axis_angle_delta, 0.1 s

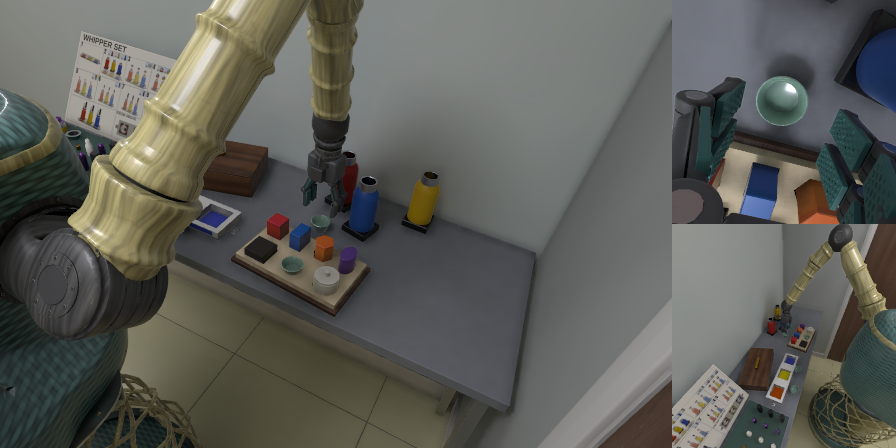R 670 -223 92, 1 0 -100, -2 -100 0, 69. Base. Camera -137 -627 765, 71 32 -63, 48 -87 10

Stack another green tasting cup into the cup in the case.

position: 0.0 0.1 -1.0
base: 0.0 0.0 0.0
